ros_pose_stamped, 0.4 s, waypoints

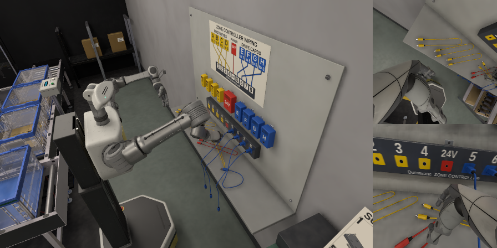R 665 24 824, 13 45 -88, 96 -28 0, 32, tips 14 17 124, 16 84 124, 7 47 80, -11 43 72. L 463 408 990, -23 -89 -38, -37 -28 89, 104, tips 9 10 133, 25 -112 135, 6 -113 135, -11 -113 131. Base. Camera 160 -1030 1856, 24 76 -60, 93 -37 -10
right_pose: {position: {x: 0.6648, y: 0.0242, z: 0.8244}, orientation: {x: -0.775, y: -0.584, z: -0.191, w: 0.145}}
right_gripper: {position: 0.0320}
right_thumb: {thumb_x: 0.0141, thumb_y: 0.0173, thumb_z: 0.1237}
right_index: {index_x: 0.0161, index_y: 0.0840, index_z: 0.1245}
right_middle: {middle_x: 0.0066, middle_y: 0.0469, middle_z: 0.0800}
right_ring: {ring_x: -0.0108, ring_y: 0.0433, ring_z: 0.0717}
left_pose: {position: {x: 0.4632, y: 0.4080, z: 0.9898}, orientation: {x: 0.799, y: -0.225, z: 0.010, w: 0.557}}
left_gripper: {position: 0.1037}
left_thumb: {thumb_x: 0.0088, thumb_y: 0.0100, thumb_z: 0.1331}
left_index: {index_x: 0.0249, index_y: -0.1124, index_z: 0.1349}
left_middle: {middle_x: 0.0065, middle_y: -0.1126, middle_z: 0.1353}
left_ring: {ring_x: -0.0114, ring_y: -0.1132, ring_z: 0.1313}
base: {forward: 0.0000, left: 0.0000, turn_left: 0.000}

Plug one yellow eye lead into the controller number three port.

right_pose: {position: {x: 0.6663, y: 0.0334, z: 0.8190}, orientation: {x: -0.773, y: -0.586, z: -0.194, w: 0.148}}
right_gripper: {position: 0.0321}
right_thumb: {thumb_x: 0.0140, thumb_y: 0.0180, thumb_z: 0.1229}
right_index: {index_x: 0.0161, index_y: 0.0834, index_z: 0.1241}
right_middle: {middle_x: 0.0066, middle_y: 0.0470, middle_z: 0.0802}
right_ring: {ring_x: -0.0104, ring_y: 0.0433, ring_z: 0.0709}
left_pose: {position: {x: 0.4629, y: 0.4078, z: 0.9900}, orientation: {x: 0.799, y: -0.226, z: 0.010, w: 0.557}}
left_index: {index_x: 0.0249, index_y: -0.1125, index_z: 0.1348}
base: {forward: 0.0001, left: 0.0000, turn_left: 0.000}
